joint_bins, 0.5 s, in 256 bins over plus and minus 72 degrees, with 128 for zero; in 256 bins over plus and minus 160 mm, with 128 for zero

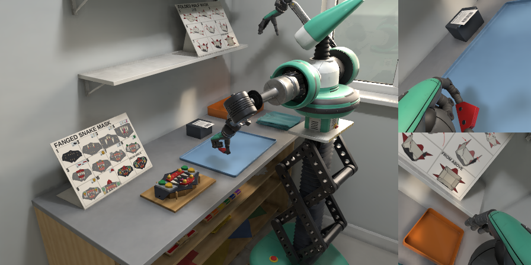R joints 106 53 -53 80 -104 104 -164, 509 -333 570, 0 0 -100, 99 10 0, 96, tips 15 -12 123, 21 106 124, 4 106 125, -13 107 122, -28 104 102. L joints 71 87 -111 131 18 -38 70, 345 269 61, 1 -2 -100, -98 19 -1, 25, tips 16 -20 107, 18 -75 108, 6 -45 63, -10 -42 56, -22 -41 51. Torso joints 351. Base. Camera -637 1414 827, 65 -65 -40, -71 -70 -2

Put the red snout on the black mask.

128 128 128 128 128 128 128 255 128 128 128 128 128 128 128 128 128 128 128 128 128 128 128 131 141 136 133 137 110 144 26 128 128 128 128 128 128 128 128 128 128 128 128 128 128 128 128 128 128 128
